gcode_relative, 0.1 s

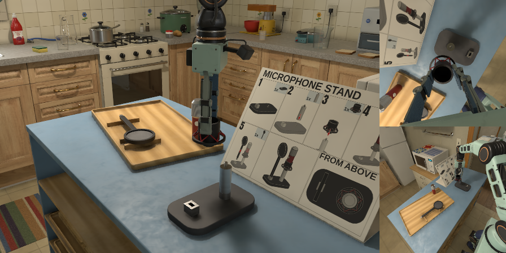R 526 -372 190, 0 0 -100, -81 -59 0, 49. Base. Camera 8 -957 490, 57 73 -37, 79 -62 0

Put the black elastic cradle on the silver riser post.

G91 G1 X-1.8 Y-14.2 Z-1.1 A0.1 B-0.2 C2.9 S39.6
